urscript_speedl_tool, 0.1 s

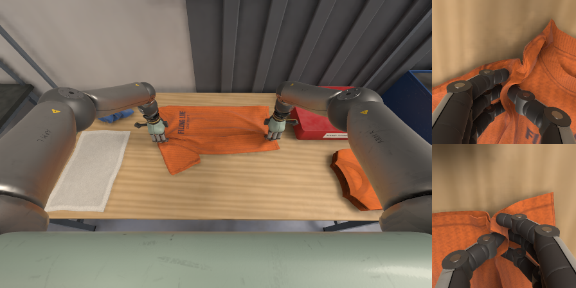R 283 750 525, 0 100 0, 0 0 -100, 1, tips 0 -8 145, 23 0 145, 0 11 147, -23 -1 144. L -276 750 511, 0 100 0, 0 0 100, 2, tips 0 13 145, 23 -3 146, 0 -6 148, -23 -1 147. Base. Head 0 57. Camera 1580, 0 84 54, 100 0 0

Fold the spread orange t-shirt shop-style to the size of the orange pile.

speedl(in_tool([0.009, 0.012, -0.129, 0.00, 0.00, 0.00]), a=5) # right
rq_move(255) # right
set_thumb([0.000, 0.000, 0.000]) # right
set_index([0.000, 0.000, 0.000]) # right
set_middle([0.000, 0.000, 0.000]) # right
set_ring([0.000, 0.000, 0.000]) # right
speedl(in_tool([0.008, 0.002, -0.122, 0.00, 0.00, 0.00]), a=5) # left
rq_move(255) # left
set_thumb([0.000, 0.000, 0.000]) # left
set_index([0.000, 0.000, 0.000]) # left
set_middle([0.000, 0.000, 0.000]) # left
set_ring([0.000, 0.000, 0.000]) # left
set_base([0.000, 0.000, 0.00])
set_head([0.00, 0.00])
